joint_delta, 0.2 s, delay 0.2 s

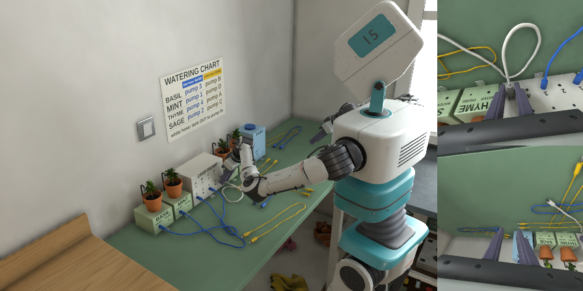R joints 66 63 -73 138 39 -82 74, 476 -230 175, 67 0 -74, 0 100 0, 32. L joints 54 21 -53 73 28 -80 51, 665 195 46, 48 12 -87, -23 97 1, 23. Torso joints 400. Base. Camera -502 1090 955, 72 -54 -44, -62 -78 -6

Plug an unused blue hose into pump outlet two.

L499502501508500495502508 B500500500
